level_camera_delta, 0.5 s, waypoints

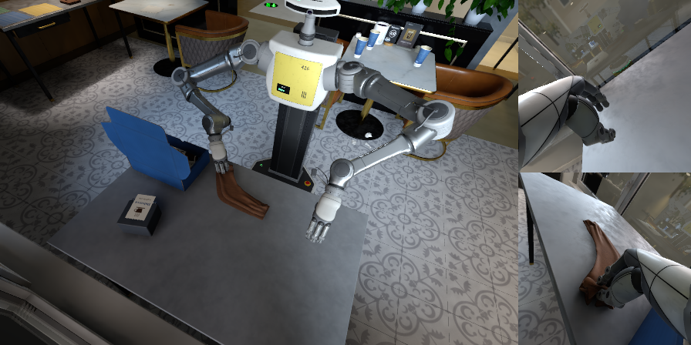R -112 928 810, 8 100 -5, 23 -7 -97, 1, tips 17 39 135, 29 54 135, 6 59 135, -12 53 132. L 240 784 415, -9 98 -19, 41 21 89, 45, tips 14 -20 134, 25 -81 135, 7 -82 135, -11 -82 131. Base. Camera 947, 5 76 65, 100 -6 0

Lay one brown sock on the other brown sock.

R505475480515499503499t503531487i492485493m499491496r500499500 L499500500501501501501t500501500i500500500m500500500r500501500 B500501500
